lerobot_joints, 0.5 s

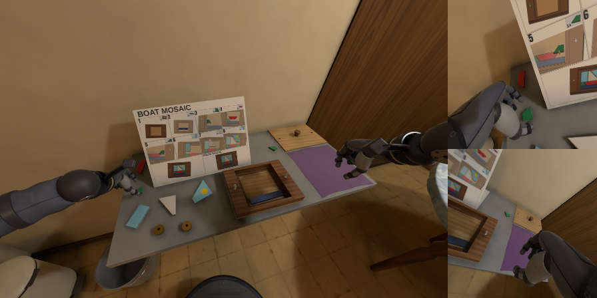R joints 108 94 -93 134 75 -73 42, 416 -358 174, 0 0 -100, 100 0 0, 15, tips 15 26 124, 15 68 125, 7 44 74, -10 40 66, -21 39 59. L joints 33 82 -47 134 39 -68 92, 450 325 42, 11 -21 -97, -87 -49 0, 30, tips 15 -16 124, 15 -78 125, 6 -44 74, -10 -40 66, -22 -39 59. Torso joints 604. Base. Camera 133 0 521, 73 0 -68, -1 -100 0
{"right_j1.pos": 107.8, "right_j2.pos": 93.8, "right_j3.pos": -92.7, "right_j4.pos": 133.5, "right_j5.pos": 75.2, "right_j6.pos": -73.3, "right_j7.pos": 41.8, "right_grip.pos": 16, "right_thumb_x.pos": 15.3, "right_thumb_y.pos": 25.8, "right_thumb_z.pos": 123.8, "right_index_x.pos": 15.4, "right_index_y.pos": 68.3, "right_index_z.pos": 125.2, "right_middle_x.pos": 6.5, "right_middle_y.pos": 43.5, "right_middle_z.pos": 74.3, "right_ring_x.pos": -9.8, "right_ring_y.pos": 40.1, "right_ring_z.pos": 66.2, "right_little_x.pos": -21.0, "right_little_y.pos": 38.6, "right_little_z.pos": 59.3, "left_j1.pos": 32.9, "left_j2.pos": 82.0, "left_j3.pos": -46.8, "left_j4.pos": 133.7, "left_j5.pos": 39.3, "left_j6.pos": -68.2, "left_j7.pos": 92.3, "left_grip.pos": 31, "left_thumb_x.pos": 14.8, "left_thumb_y.pos": -16.1, "left_thumb_z.pos": 124.0, "left_index_x.pos": 14.8, "left_index_y.pos": -77.9, "left_index_z.pos": 125.0, "left_middle_x.pos": 6.3, "left_middle_y.pos": -43.6, "left_middle_z.pos": 74.3, "left_ring_x.pos": -10.0, "left_ring_y.pos": -40.4, "left_ring_z.pos": 65.7, "left_little_x.pos": -21.6, "left_little_y.pos": -38.6, "left_little_z.pos": 59.5, "t1.pos": 603.8, "forward.pos": 0.0, "left.pos": 0.0, "turn_left.pos": 0.0}

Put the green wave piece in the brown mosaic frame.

{"right_j1.pos": 107.8, "right_j2.pos": 93.7, "right_j3.pos": -92.7, "right_j4.pos": 133.5, "right_j5.pos": 75.2, "right_j6.pos": -73.4, "right_j7.pos": 41.6, "right_grip.pos": 16, "right_thumb_x.pos": 15.4, "right_thumb_y.pos": 25.6, "right_thumb_z.pos": 123.8, "right_index_x.pos": 15.3, "right_index_y.pos": 67.3, "right_index_z.pos": 125.1, "right_middle_x.pos": 6.5, "right_middle_y.pos": 43.7, "right_middle_z.pos": 74.4, "right_ring_x.pos": -9.9, "right_ring_y.pos": 40.0, "right_ring_z.pos": 65.6, "right_little_x.pos": -20.8, "right_little_y.pos": 38.9, "right_little_z.pos": 58.5, "left_j1.pos": 30.6, "left_j2.pos": 80.9, "left_j3.pos": -48.3, "left_j4.pos": 133.0, "left_j5.pos": 35.1, "left_j6.pos": -67.4, "left_j7.pos": 94.8, "left_grip.pos": 22, "left_thumb_x.pos": 14.9, "left_thumb_y.pos": -22.6, "left_thumb_z.pos": 124.1, "left_index_x.pos": 14.8, "left_index_y.pos": -71.7, "left_index_z.pos": 125.0, "left_middle_x.pos": 6.3, "left_middle_y.pos": -43.4, "left_middle_z.pos": 74.7, "left_ring_x.pos": -10.0, "left_ring_y.pos": -40.5, "left_ring_z.pos": 65.8, "left_little_x.pos": -21.3, "left_little_y.pos": -38.6, "left_little_z.pos": 59.5, "t1.pos": 603.8, "forward.pos": 0.3, "left.pos": 0.0, "turn_left.pos": 0.0}
